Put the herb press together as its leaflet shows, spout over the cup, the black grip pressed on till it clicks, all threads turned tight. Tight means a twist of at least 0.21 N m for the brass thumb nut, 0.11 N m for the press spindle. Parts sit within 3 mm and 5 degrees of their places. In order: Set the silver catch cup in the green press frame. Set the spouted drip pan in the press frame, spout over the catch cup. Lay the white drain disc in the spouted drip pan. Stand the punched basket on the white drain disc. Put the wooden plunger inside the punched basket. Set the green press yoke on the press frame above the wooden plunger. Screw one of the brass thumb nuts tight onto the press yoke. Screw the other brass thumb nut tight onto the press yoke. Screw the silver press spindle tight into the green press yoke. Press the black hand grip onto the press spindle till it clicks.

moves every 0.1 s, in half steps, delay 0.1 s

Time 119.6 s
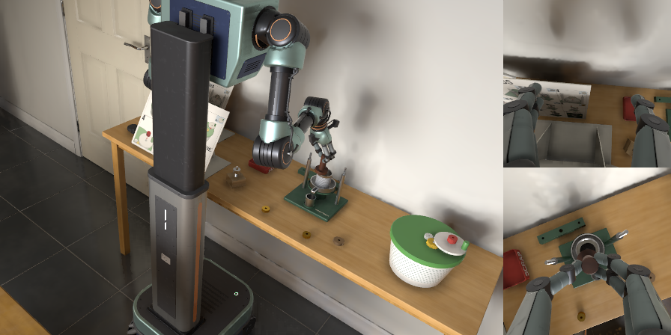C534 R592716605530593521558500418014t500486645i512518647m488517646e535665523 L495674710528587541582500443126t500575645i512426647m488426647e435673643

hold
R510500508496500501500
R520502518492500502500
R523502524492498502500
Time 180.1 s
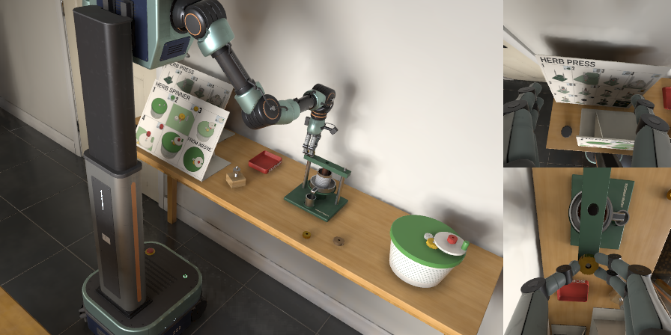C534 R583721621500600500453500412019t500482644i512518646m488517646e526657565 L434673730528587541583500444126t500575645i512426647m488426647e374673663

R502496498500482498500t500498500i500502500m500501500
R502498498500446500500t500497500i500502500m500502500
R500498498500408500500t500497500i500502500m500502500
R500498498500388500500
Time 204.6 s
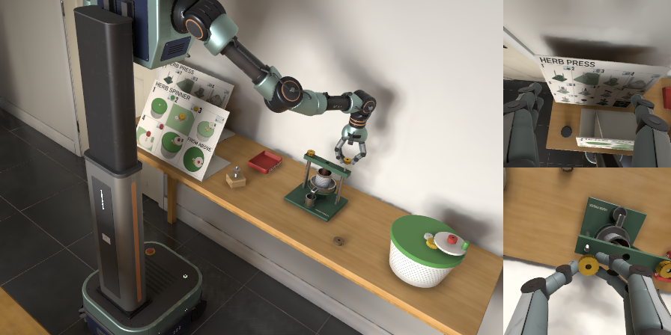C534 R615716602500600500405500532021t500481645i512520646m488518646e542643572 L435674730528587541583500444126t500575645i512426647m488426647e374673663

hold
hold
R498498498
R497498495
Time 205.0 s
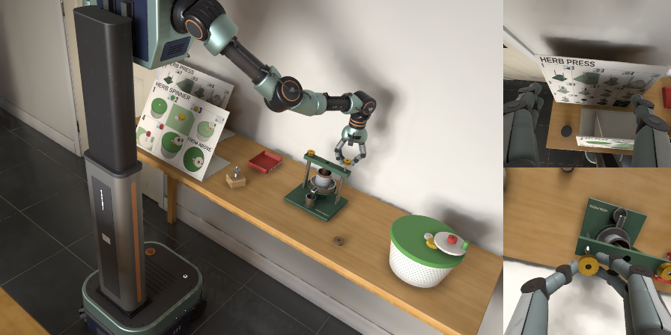C534 R615716601501600500405500532021t500481645i512520646m488518646e542643572 L435673730528587541583500444126t500575645i512426647m488426647e374673663

R496498491498500500500
R496496489
R494498489
R494500489
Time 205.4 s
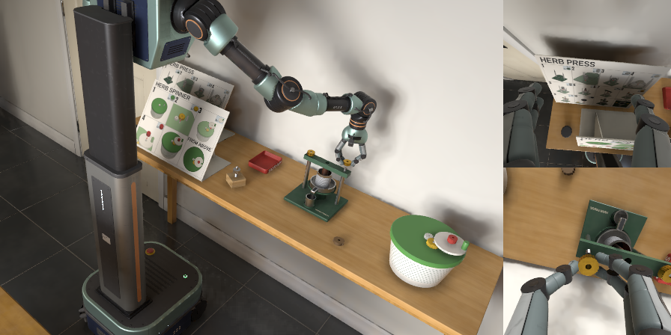C534 R615716600500600500405500532021t500481645i512520646m488518646e541643571 L435673730528587541583500444126t500575645i512426647m488426647e374673663

R494502491
R496502493
R497504495
R497506496
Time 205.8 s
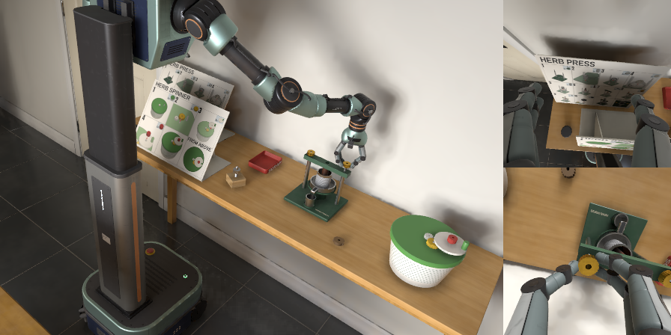C534 R614717598500600499405501532021t500481645i512520646m488518646e541643570 L435673730528587541583500444126t500575645i512426647m488426647e374673663

R496508499
R496496499
hold
hold
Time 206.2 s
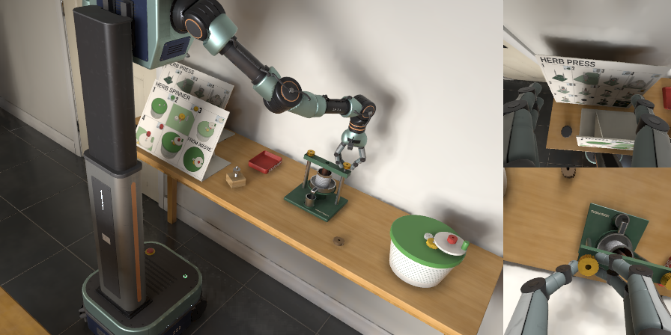C534 R614718598500600499405501532021t500481645i512519646m488518646e541643570 L434673730528587541583500444126t500575645i512426647m488426647e374673663

R498498500
hold
hold
hold
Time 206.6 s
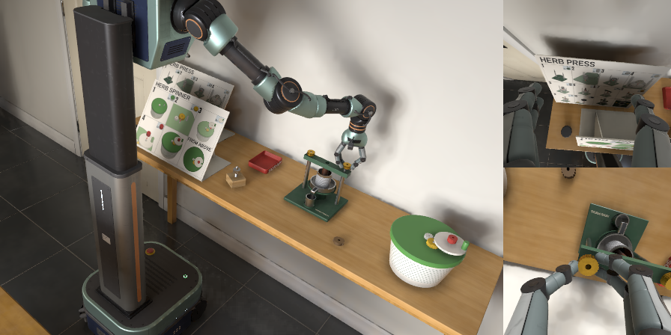C534 R614718598500600499405500532021t500481645i512519646m488518646e541643570 L435673730528587541583500444126t500575645i512426647m488426647e374673663

hold
R496500499
R496502499
hold
hold
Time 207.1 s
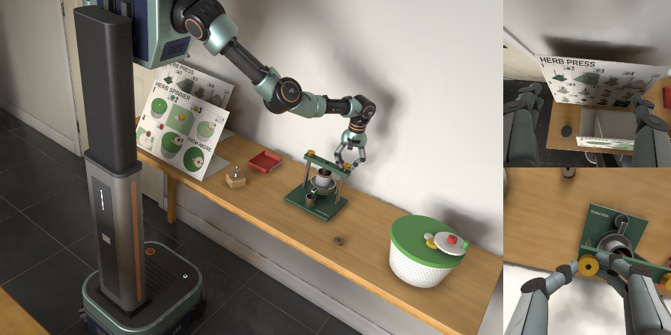C534 R614719598500600500405500532021t500481645i512519646m488518646e541643570 L435673730528587541583500444126t500575645i512426647m488426647e374673663

R498500498
R498502498
hold
hold
hold
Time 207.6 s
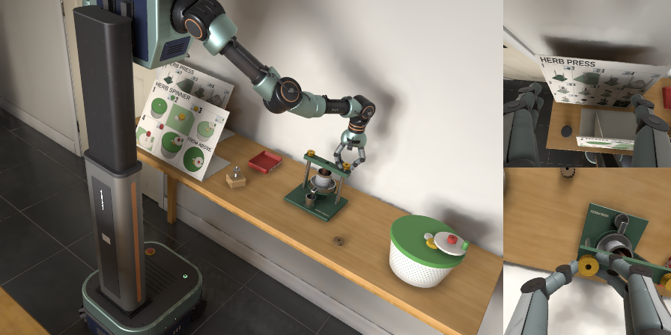C534 R614719598500600500405500532021t500481645i512519646m488518646e541643570 L434673730528587541583500444126t500575645i512426647m488426647e374673663

R500498498
hold
hold
R499496496
R497496495
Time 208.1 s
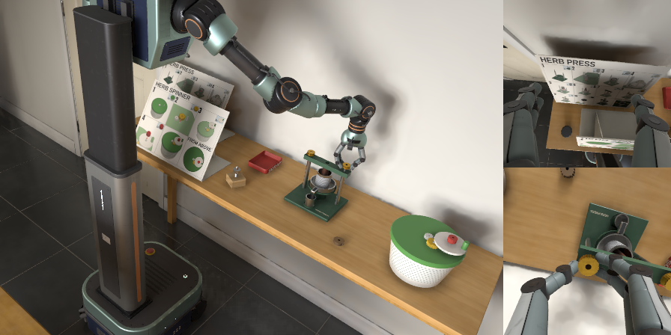C534 R614719598500600500405500532021t500481645i512519646m488518646e541643570 L434674730528587541583500444126t500575645i512426647m488426647e374673663

R497500496
hold
hold
R497502496
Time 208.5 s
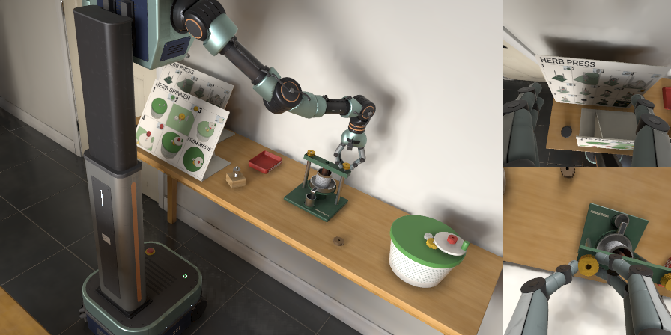C534 R614719598500600500405500532021t500481645i512519646m488518646e541643570 L434673730528587541583500444126t500575645i512426647m488426647e374673663

R497500496
R496498499
hold
R498502498
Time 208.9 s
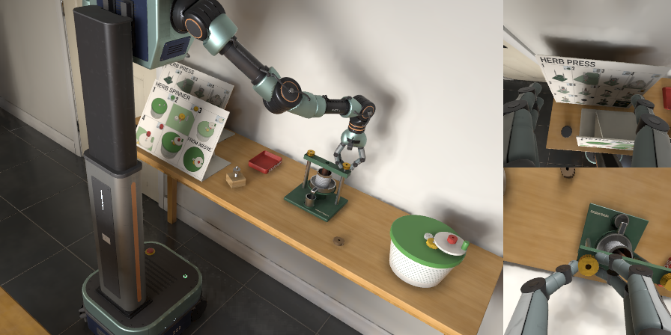C534 R614719598500600500405501532021t500481645i512519646m488518646e541643570 L434674730528587541583500444126t500575645i512426647m488426647e374673663

hold
R498502498
R498504498
R496502501
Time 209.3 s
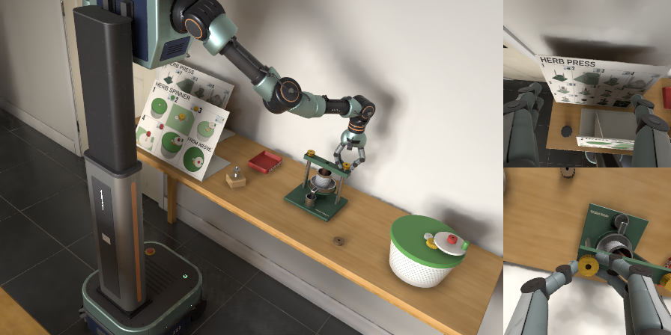C534 R614719598500600500405501532021t500481645i512519646m488518646e541643570 L434673730528587541583500444126t500575645i512426647m488426647e374673663

R498498500
R500496500
R500498498
R500500498
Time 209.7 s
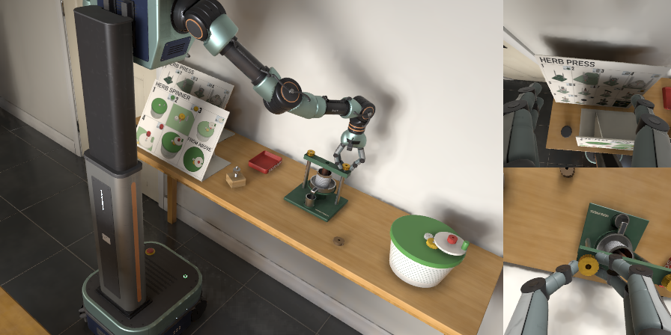C534 R614719598500600499405500532021t500481645i512519646m488518646e541643570 L435673730528587541583500444126t500575645i512426647m488426647e374673663

R498502498
R498504500
hold
R500500498
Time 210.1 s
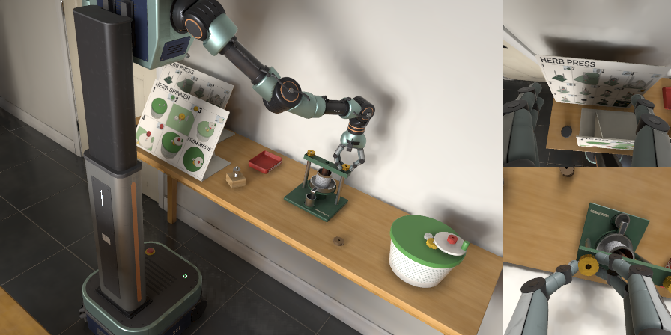C534 R614720598500600499405500532021t500481645i512519646m488518646e541644571 L434673730528587541583500444126t500575645i512426647m488426647e374673663

R498502498502500500500
hold
R498504498
R498504498500500502500
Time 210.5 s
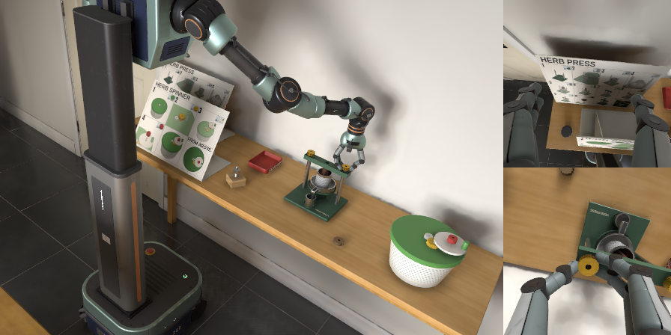C534 R614721598500600500405500532021t500481645i512520646m488518646e541644571 L434673730528587541583500444126t500575645i512426647m488426647e374673663

R498506498
R498504498
hold
R496504499500500502500
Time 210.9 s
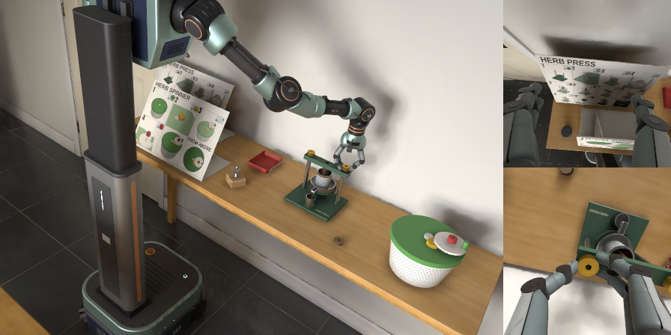C534 R614721598500600500405499532020t500481645i512519646m488518646e541643572 L434674730528587541583500444126t500575645i512426647m488426647e374673663

R500498498500500500500
hold
hold
hold
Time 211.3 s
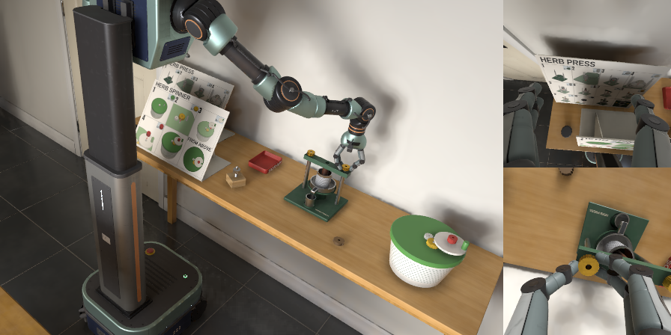C534 R614721598499600500405499532021t500481645i512520646m488518646e541643572 L434673730528587541583500444126t500575645i512426647m488426647e374673663

hold
R500500498500546500500t500513496i500489497m500489497
R500500498500594500500t500524489i500480493m500480492
R498500500500614500500t500534481i500472487m500471486
R498500500500616500500i500471487
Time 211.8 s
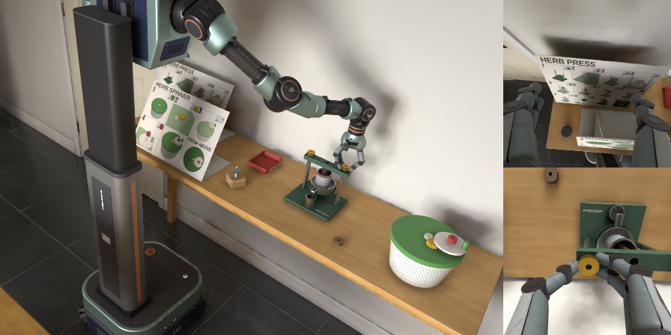C534 R614721598499600500420499561020t500482645i512520646m488518646e541643572 L434673730528587541583500444126t500575645i512426647m488426647e374673663

R498500500500618500500i500472487
R498500502500616500500
R498498502500616500500m500473487
R498498502500616498500
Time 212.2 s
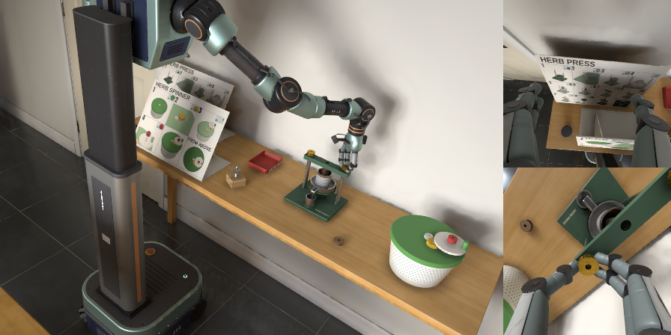C534 R614721597500600500482500598018t500482645i512519646m488516646e541643571 L434673730528587541583500444126t500575645i512426647m488426647e374673663

R501500504500618498500
R501500504502616500500
R501498504502618500500
R503500504500616500500
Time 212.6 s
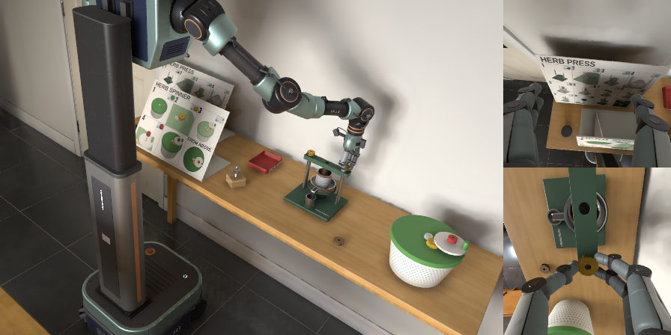C534 R613721597500600500569500572018t500481645i512518645m488516646e541644571 L434673730528587541583500444126t500575645i512426647m488426647e374673663

R503500505500616500500
R505498503500616498500
R505498503502618498500t500535480i500474488
R505500503502618498500
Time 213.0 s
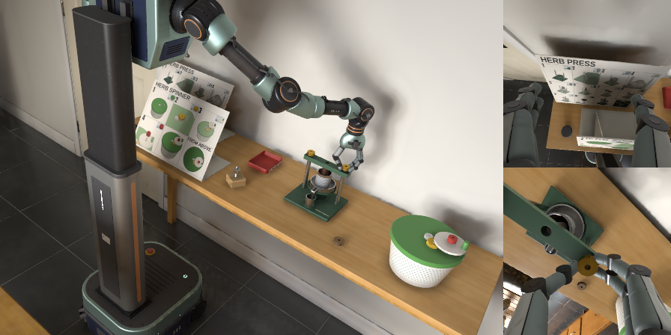C534 R613721597500600499600500497018t500481645i512517645m488516646e541644572 L434673730528587541583500444126t500575645i512426647m488426647e374673663

R507500503500616498500
R507498503500618498500
R506498501500620498500
R506500501502616498500
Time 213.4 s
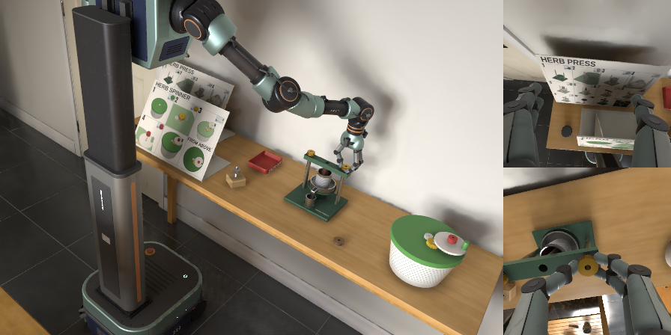C534 R613721598500600499572499431018t500481645i512517645m488516646e541644572 L434673730528587541583500444126t500575645i512426647m488426647e374673663

R506500499502616498500
R506498499500618500500
R506500499500618500500
R506500499500618498500
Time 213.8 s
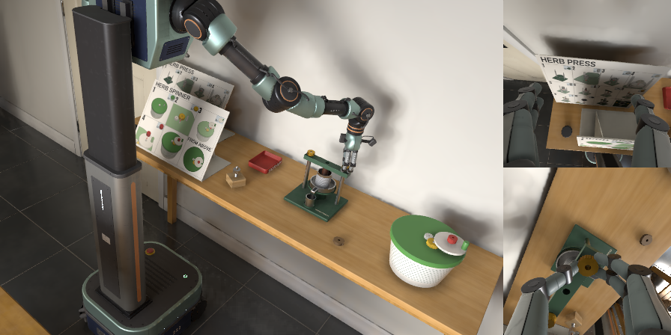C534 R613721598499600499486499401018t500481645i512518645m488516646e541643572 L434673730528587541583500444126t500575645i512426647m488426647e374673663

R505498497500614498500
R504498497500578500500
R504498497500536500500
hold
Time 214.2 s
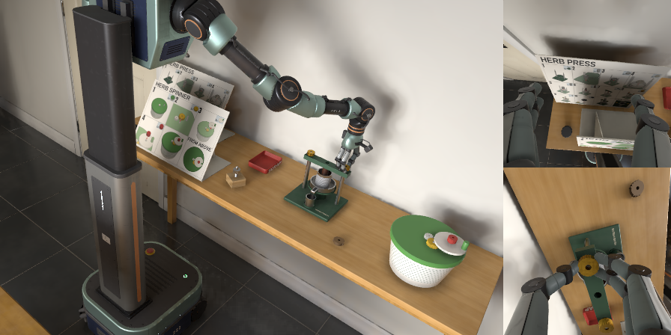C534 R613721598499600500425499434018t500482644i512518646m488517646e541643573 L434674730528587541583500444126t500575645i512426647m488426647e374673663

hold
R500498498500500500500
hold
hold
hold
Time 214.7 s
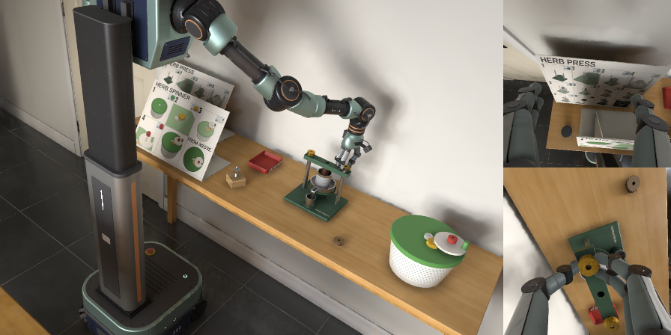C534 R613721598498600499420498440018t500482644i512518646m488517646e541643573 L434673730528587541583500444126t500575645i512426647m488426647e374673663

R498498498
hold
hold
hold
hold
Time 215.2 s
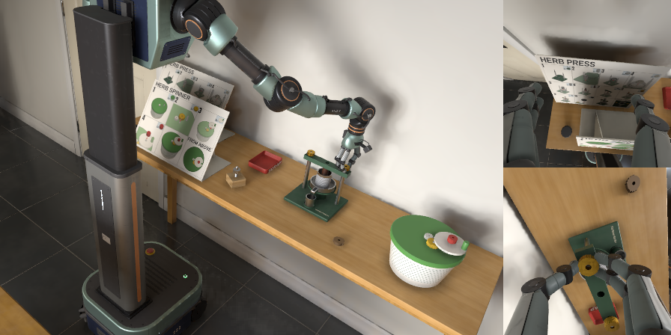C534 R613721598498600499420498440018t500482644i512518646m488517646e541643573 L434673730528587541583500444126t500575645i512426647m488426647e374673663

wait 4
R500498498500496498500t500523489i500482493m500481492
R501500496502492498500t500506498i500495499m500495499
R501500496502490498500t500499500i500501500m500501500
R501500496500484500500t500497500i500502500m500502500
R502500498500448500500t500497500i500503500m500503500
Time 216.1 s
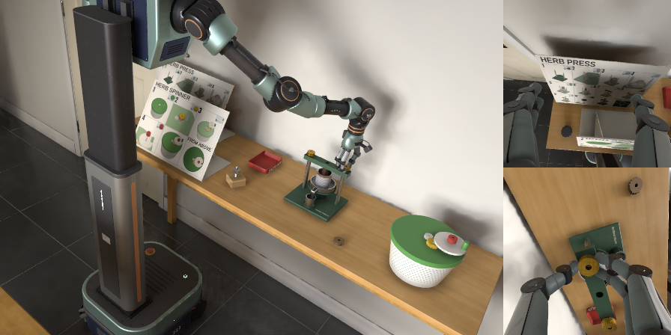C534 R613721598499600500423499436021t500480645i512520646m488518646e541643572 L434673730528587541583500444126t500575645i512426647m488426647e374673663

R502500498500408500500t500497500i500503500m500503500
R500498498500388498500
R496496501500384500500t500499500i500501500m500500499
R496496501500382500500
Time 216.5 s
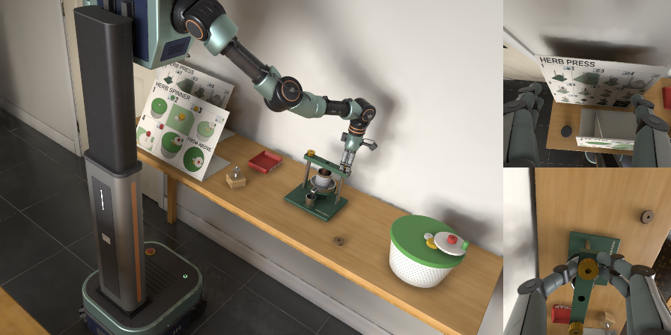C534 R614721598499600499468499405028t500477645i512523646m488522647e541643572 L435673730528587541583500444126t500575645i512426647m488426647e374673663

R496496501502380500500m500502500
R496498499502380500500
R498496498500384500500
R498496498500384500500
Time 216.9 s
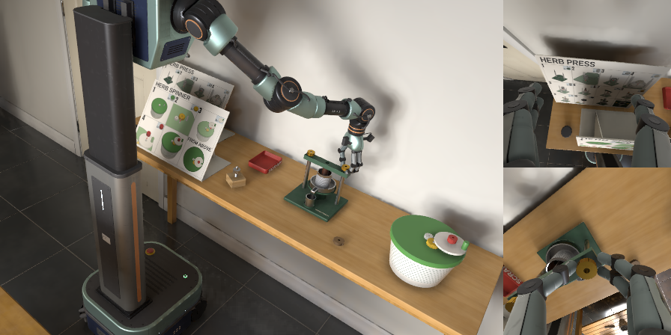C534 R614721598500600500551500414029t500476645i512523646m488523646e541643572 L435673730528587541583500444126t500575645i512426647m488426647e374673663

R496496499500382500500
R496498499500384498500
R497498496500382498500
R497498496500384500500
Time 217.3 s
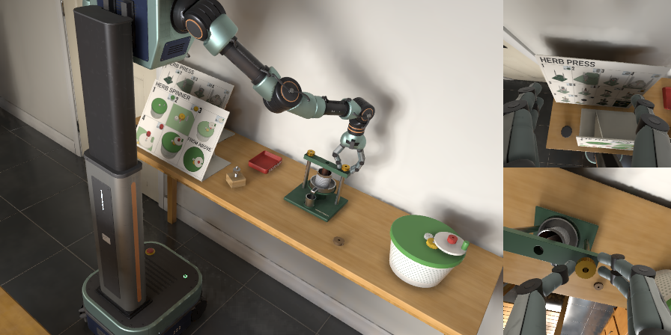C534 R614721598501600499598499481031t500475645i512523646m488524646e541644571 L435673730528587541583500444126t500575645i512426647m488426647e374673663

R500496498500384500500
R500496500500384500500
R498496500500386500500t500502499
R498498500500384500500
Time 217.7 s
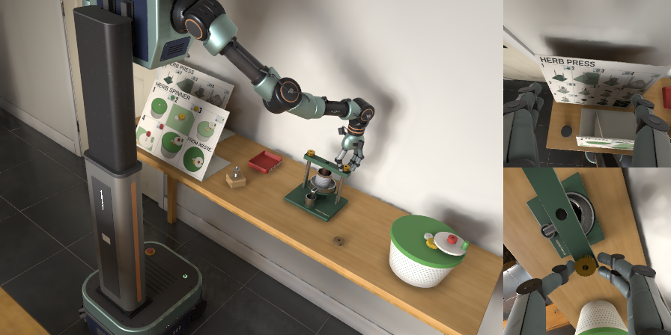C534 R614721598501600500580500560031t500475645i512523646m488524646e541644571 L435673730528587541583500444126t500575645i512426647m488426647e374673663

R498498500500384500500t500503499
R496498501500384500500
R496498501500386500500
R496498499500386500500
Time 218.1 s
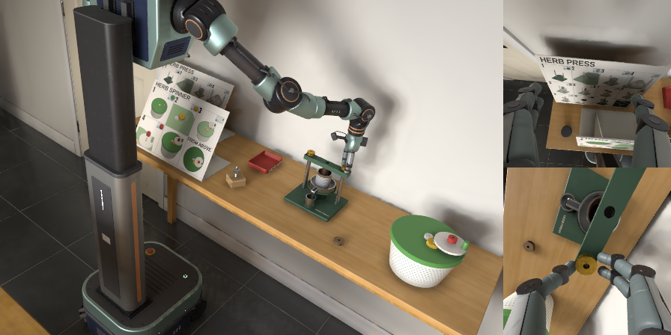C534 R614721598500600500507500600029t500477644i512523646m488524646e541644571 L435673730528587541583500444126t500575645i512426647m488426647e374673663

R496496499500386500500
R498496498500384500500
R498496500500386500500t500498501i500501500
R496498501500384500500t500497501
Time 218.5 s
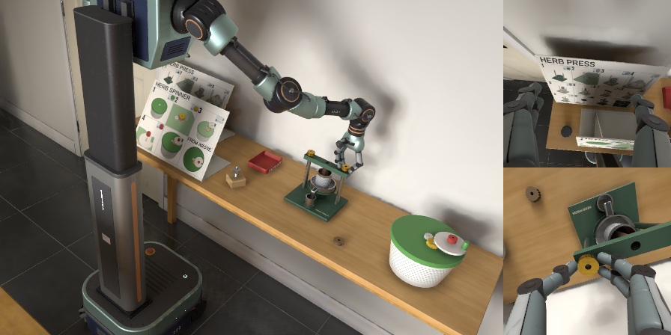C534 R614721598500600500431499572028t500478644i512523646m488524646e541643572 L435673730528587541583500444126t500575645i512426647m488426647e374673663

R496496499500386500500
R498496498502388500500
R498496500502422500500m500501500
R498498500500468498500
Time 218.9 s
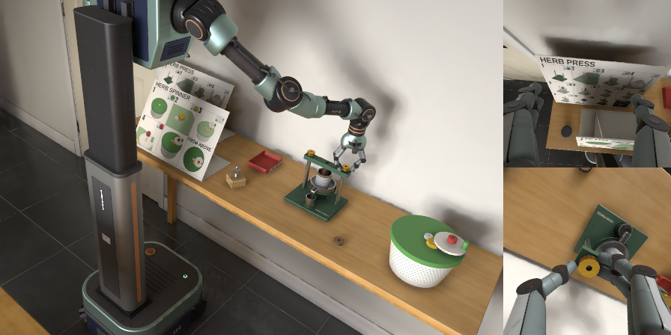C534 R614721598499600500400499507031t500475645i512524646m488524646e541643572 L435673730528587541583500444126t500575645i512426647m488426647e374673663

Ri500501500
hold
R496496499t500502500i500498500m500498500
R496494499500504500500t500504500i500496500m500495500
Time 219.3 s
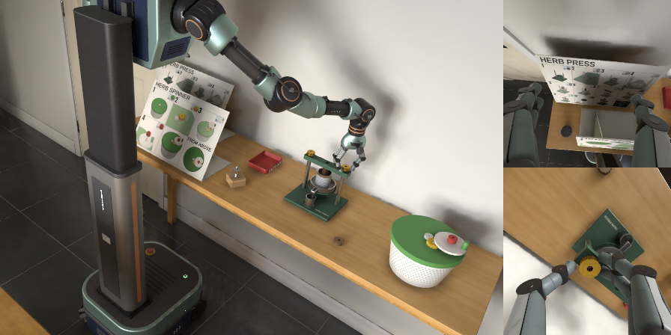C534 R614721598499600500401500483032t500475645i512524646m488524647e541643572 L435673730528587541583500444126t500575645i512426647m488426647e374673663

R496492499500506500500
R496492499500508500500t500504500i500496500m500495500
R496492499500510500500t500504500i500496500m500495500
R496492499500510500500t500504500i500495500m500500499
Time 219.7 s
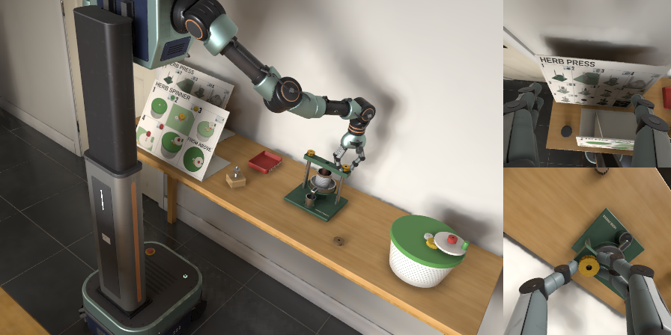C534 R614721598499600500401499486025t500479645i512521646m488521647e541643572 L435673730528587541583500444126t500575645i512426647m488426647e374673663

R496492499500512498500t500503499i500497499m500496499
R496494499500544498500t500518492i500487495m500486494
R496494499500584500500t500530484i500477490m500475490
R496494499500608500500t500535479i500474487m500472487
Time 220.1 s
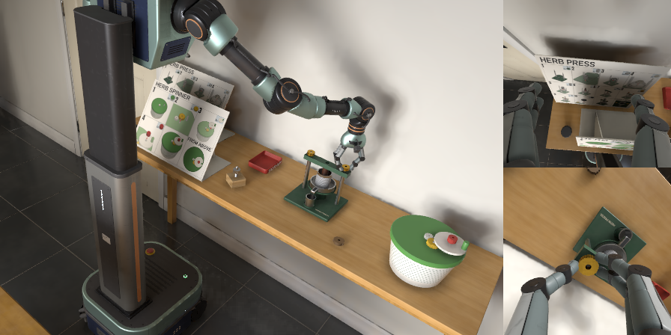C534 R614720598500600500400500503022t500480645i512519646m488519646e541644570 L435673730528587541583500444126t500575645i512426647m488426647e374673663

R496494501500616500500t500533480
R496494501500616500500t500534480i500474488m500472487
R496492501500616500500
R496492503500612498500t500533481
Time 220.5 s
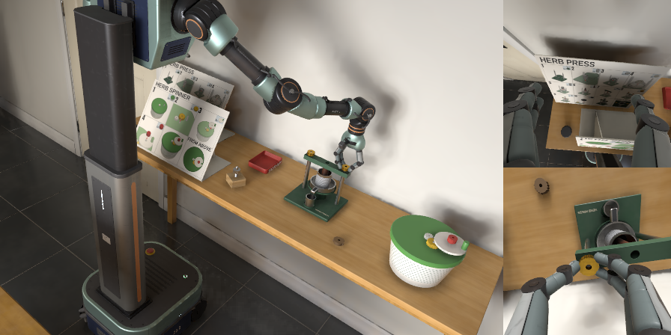C534 R613720597499600500434500575019t500482644i512518646m488518646e541644570 L435673730528587541583500444126t500575645i512426647m488426647e374673663

R496494503500616498500
R498494502500618498500
R498492502500616500500
R498492502500614500500
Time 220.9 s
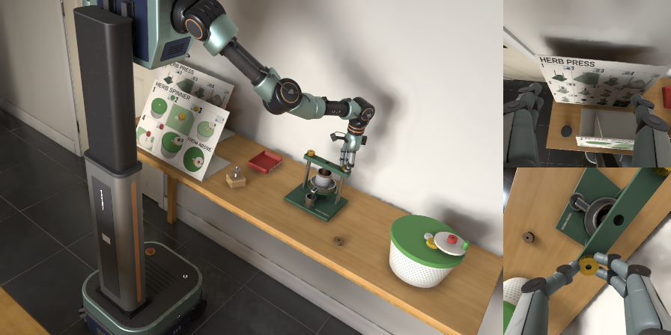C534 R613720597500600500511500599019t500482644i512518646m488518646e541644570 L435673730528587541583500444126t500575645i512426647m488426647e374673663

R500494502500616498500
R500494502500614498500
R500492502500614498500
R502494502500616500500
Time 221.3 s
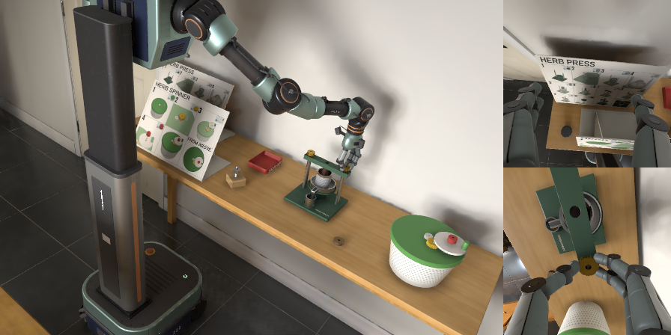C534 R613720598500600500580500559019t500482644i512518646m488518646e540644570 L434673730528587541583500444126t500575645i512426647m488426647e374673663

R502494500500618500500
R502492500500620498500
R502494500500620498500
R502494498500620498500
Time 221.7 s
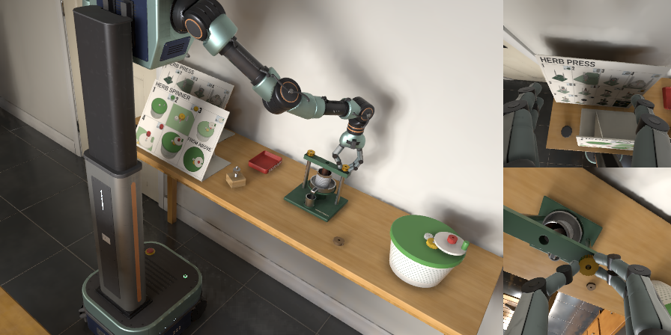C534 R613720598499600500599501489019t500482644i512517646m488518646e540644570 L434673730528587541583500444126t500575645i512426647m488426647e374673663

R502494498500620500500
R502494498500622500500
R501494496500620500500
R501494496500620498500
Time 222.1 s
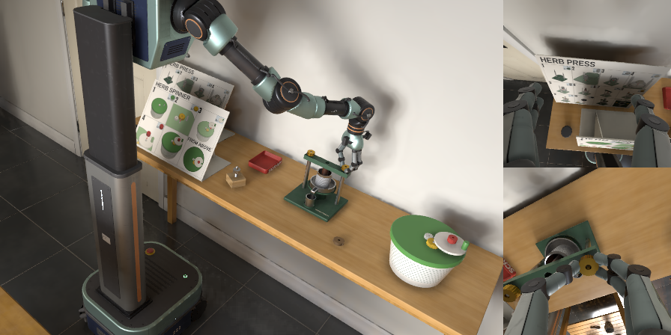C534 R613721598499600500546500411019t500482644i512517646m488518646e541644571 L435673730528587541583500444126t500575645i512426647m488426647e374673663

R499494496500618498500
R499494496500616500500
R499494496500616500500
R497494496500610500500
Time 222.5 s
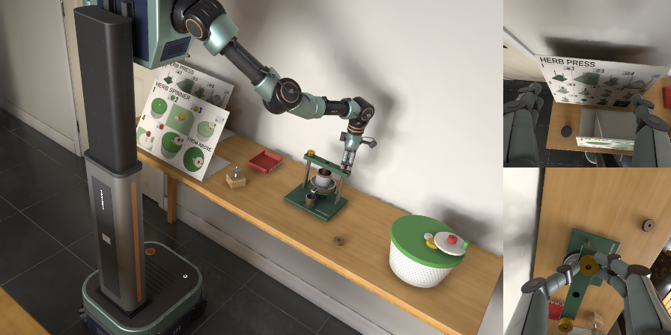C534 R613721598500600500462500407019t500482644i512517646m488518646e541644570 L435673730528587541583500444126t500575645i512426647m488426647e374673663

R497494496500572500500
R497494496500532500500
hold
hold
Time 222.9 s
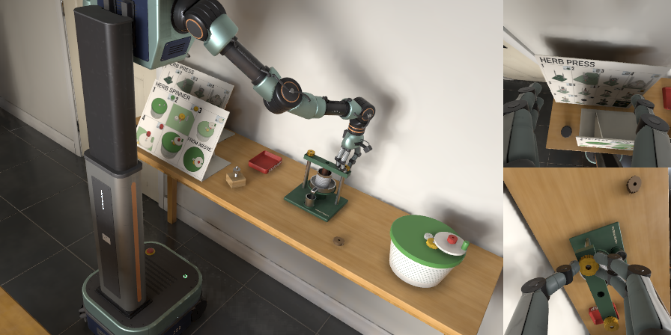C534 R614721598499600500420500439019t500482644i512517646m488518646e541644571 L435673730528587541583500444126t500575645i512426647m488426647e374673663

R496496499500500500500
hold
hold
hold
R496496499
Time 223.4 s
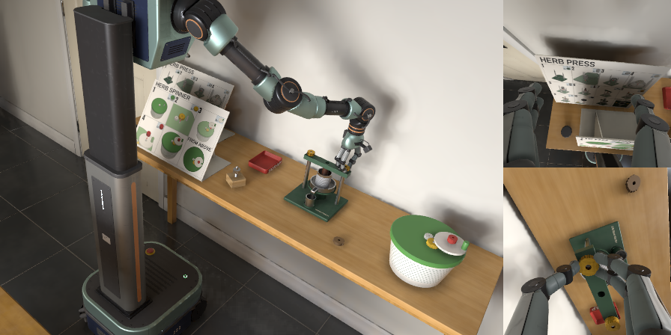C534 R614721598499600500420500440019t500482644i512517646m488518646e541643571 L435674730528587541583500444126t500575645i512426647m488426647e374673663

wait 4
R496494499500496500500t500518492i500486495m500486495
R495494497500492498500t500500501i500499500m500499500
R495494497500490498500t500499500i500501500m500501500
R497494496500482498500t500498500i500503500m500503500
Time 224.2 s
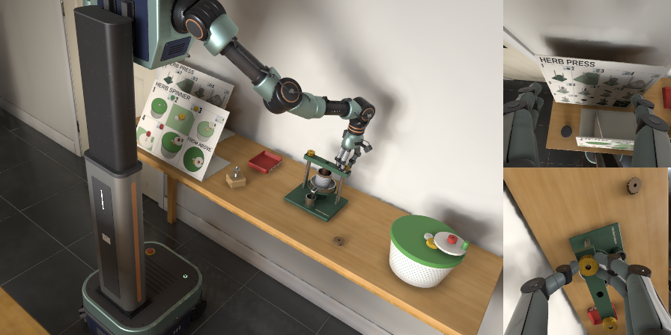C534 R613720598500600500422500437021t500480645i512518646m488518646e541644571 L435673730528587541583500444126t500575645i512426647m488426647e374673663

R498496498500446500500t500498499i500504500m500504500
R498496500500408500500
R496496501500388500500t500499499
R496496501500384500500
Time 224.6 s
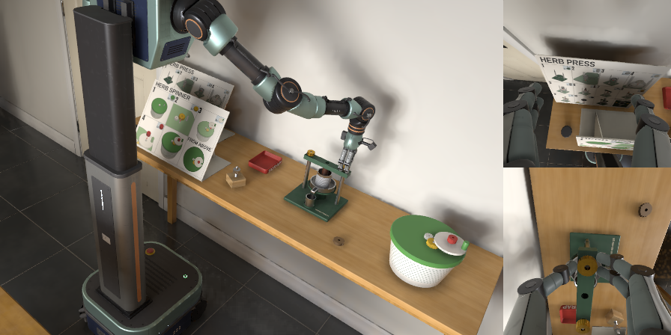C534 R614720598500600500459500409028t500477645i512522646m488522646e541643571 L435673730528587541583500444126t500575645i512426647m488426647e374673663

R496496499500384500500
R496498499500382500500
R498498498500386500500
R498498500502384500500
